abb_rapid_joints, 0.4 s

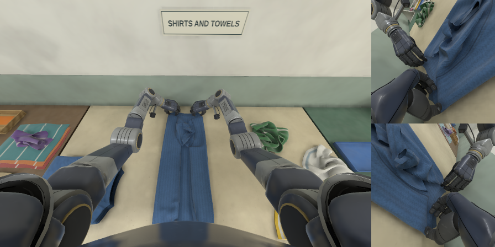R joints 2 53 -12 28 49 -67 -102, 654 -86 820, 28 -1 -96, 2 100 -1, 31, tips 15 24 124, 21 70 125, 4 70 125, -13 71 122, -27 72 109. L joints 1 57 -7 20 46 -67 -108, 662 91 820, 28 -1 -96, 2 100 0, 31, tips 15 -24 124, 21 -70 126, 4 -70 125, -13 -71 121, -28 -73 109. Torso joints 631. Base. Head 0 54. Camera 108 0 1482, 58 0 -82, 0 -100 0
T_ROB_R: MoveAbsJ [1.9,52.9,-12.3,28.4,48.8,-66.6,-101.9], vmax, fine, tool0;
T_ROB_R: g_MoveTo 30.7;
T_ROB_R: Set_thumb [14.7,24.0,123.9];
T_ROB_R: Set_index [21.0,69.6,125.2];
T_ROB_R: Set_middle [3.9,69.7,125.2];
T_ROB_R: Set_ring [-12.5,70.8,121.8];
T_ROB_R: Set_little [-27.2,72.2,109.2];
T_ROB_L: MoveAbsJ [0.8,57.1,-6.6,20.4,46.4,-67.0,-108.1], vmax, fine, tool0;
T_ROB_L: g_MoveTo 30.7;
T_ROB_L: Set_thumb [15.0,-24.2,124.1];
T_ROB_L: Set_index [20.8,-70.1,125.5];
T_ROB_L: Set_middle [3.9,-69.8,125.4];
T_ROB_L: Set_ring [-12.5,-70.6,121.3];
T_ROB_L: Set_little [-27.9,-72.6,109.0];
Set_torso [630.7];
Set_base [0.0,0.0,0.0];
Set_head [0.0,54.4];

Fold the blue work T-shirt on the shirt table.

T_ROB_R: MoveAbsJ [1.8,53.0,-12.3,28.1,48.8,-66.5,-102.0], vmax, fine, tool0;
T_ROB_R: g_MoveTo 31.3;
T_ROB_R: Set_thumb [14.6,23.7,124.0];
T_ROB_R: Set_index [20.9,70.4,125.2];
T_ROB_R: Set_middle [3.9,69.8,125.2];
T_ROB_R: Set_little [-27.1,72.1,109.2];
T_ROB_L: MoveAbsJ [0.7,56.6,-6.6,21.2,46.4,-67.2,-107.7], vmax, fine, tool0;
T_ROB_L: g_MoveTo 30.9;
T_ROB_L: Set_thumb [15.1,-23.9,124.2];
T_ROB_L: Set_index [20.8,-70.2,124.8];
T_ROB_L: Set_middle [4.0,-70.0,124.7];
T_ROB_L: Set_ring [-12.6,-70.6,121.3];
T_ROB_L: Set_little [-27.8,-72.4,109.0];
Set_base [0.0,-0.1,0.0];
Set_head [0.1,54.4];
